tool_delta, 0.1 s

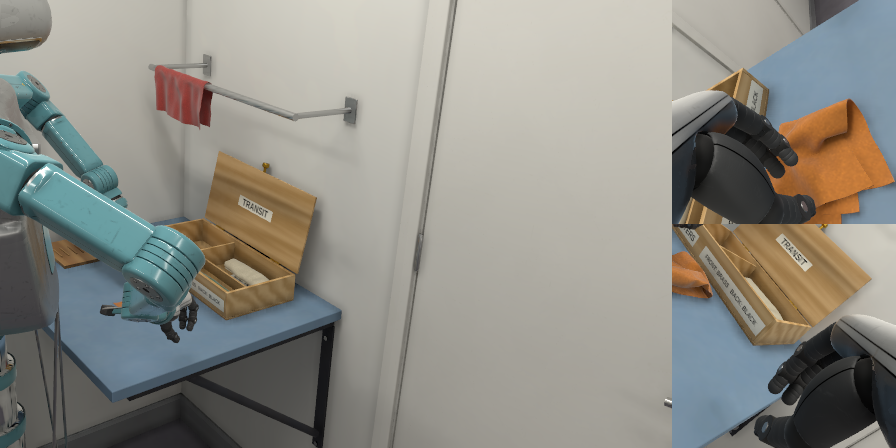R -258 773 1315, 11 94 32, 32 -34 89, 21, tips 15 28 124, 21 65 125, 4 65 125. L -443 784 1638, -1 100 1, -94 -1 33, 28, tips 15 -25 124, 21 -69 125, 4 -69 125. Base. Camera 1675, 3 36 93, 100 -9 0

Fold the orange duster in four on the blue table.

R500500500500500500501t500500500i500500500m500500500 L517489519501500505501t500500500i500501500m500500500 B500500500
